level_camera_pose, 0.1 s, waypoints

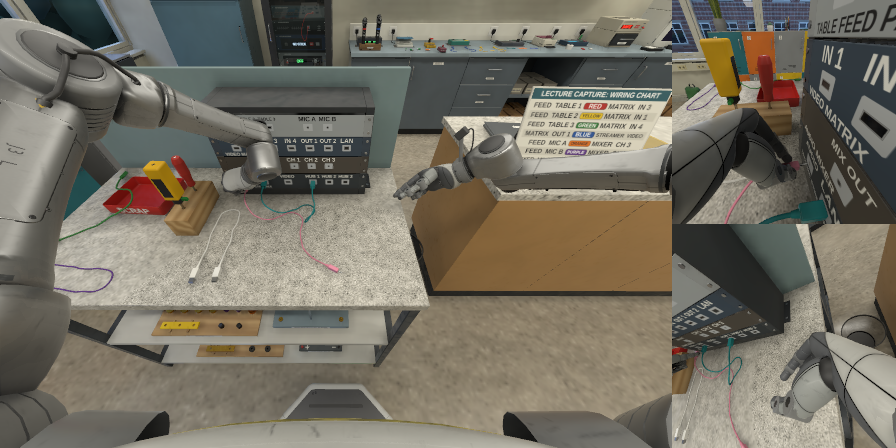R 180 413 481, -85 43 -31, 0 59 81, 14, tips 15 29 134, 16 73 135, 7 47 80, -11 43 71. L -311 483 601, -10 84 54, 99 1 17, 1, tips 16 -36 136, 19 -59 136, 7 -49 67, -11 -47 60. Base. Head 0 48. Camera 1411, 0 75 67, 100 0 0
R545603370415543469500559581014t500500500i500500500m500500500r500500500 L422621400490584554599501517001t500500500i500500500m500500500r500500500 B500500500 E500500

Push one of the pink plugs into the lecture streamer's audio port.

R545603370415543470501558581014 L422621402490584554599501517000t507479493i502521491m500500501 B500499500 E500499
